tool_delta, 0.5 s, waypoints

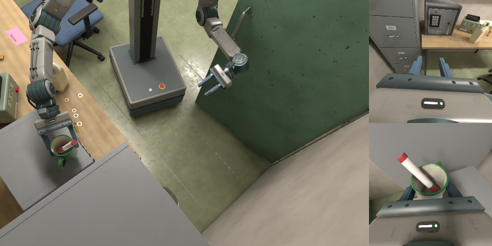R -267 1002 301, 36 53 -77, -91 0 -42, 73. L 267 1107 647, -77 38 -51, -55 0 83, 44. Camera 2057, 15 91 39, 99 -16 0

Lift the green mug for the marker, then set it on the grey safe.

R472534518494501503490 L500500500500500500500
